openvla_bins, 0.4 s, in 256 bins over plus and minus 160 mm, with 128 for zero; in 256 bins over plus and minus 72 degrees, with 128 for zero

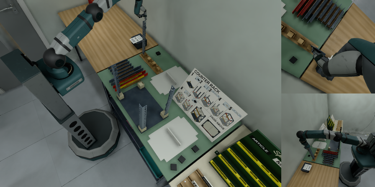R 34 -592 1215, 60 13 79, -67 62 41, 0, tips 51 58 111, 20 39 115, 5 41 112. Base. Camera 1908, 0 -54 -84

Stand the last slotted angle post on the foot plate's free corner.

128 133 136 128 128 128 0 128 128 128 128 128 128 128 128 128 128 128 128
